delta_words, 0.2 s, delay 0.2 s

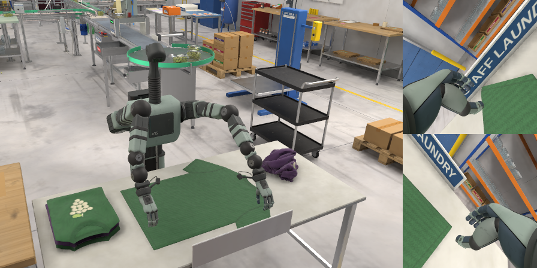R -187 999 1232, -1 100 0, 49 1 -87, 38, tips 12 15 104, 18 65 105, 3 65 105, -10 65 102. L 304 1013 1373, 1 100 1, -48 -1 88, 37, tips 12 -15 104, 18 -65 105, 3 -65 105, -10 -65 102. Base. Camera 1925, 1 43 90, 100 -2 0

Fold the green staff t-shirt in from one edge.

R right 14 down 57 near 8 tipaway 0 open 1t500500500i500500500m500500500r500501500 L right 14 down 47 near 5 tipaway 0 open 1t500500500i500500500m500500500r500500500 B500500500
